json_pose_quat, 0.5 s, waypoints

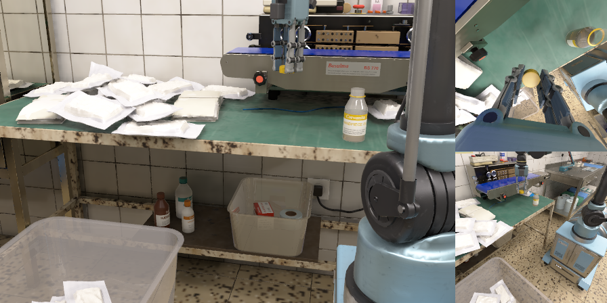R 507 -480 660, 0 1 -100, -70 72 1, 35. Camera 397 677 828, 21 -92 -33, -98 -22 0
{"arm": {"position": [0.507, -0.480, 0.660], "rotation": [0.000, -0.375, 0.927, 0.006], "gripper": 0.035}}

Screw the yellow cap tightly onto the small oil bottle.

{"arm": {"position": [0.366, -0.471, 0.664], "rotation": [0.001, -0.625, 0.780, 0.003], "gripper": 0.025}}
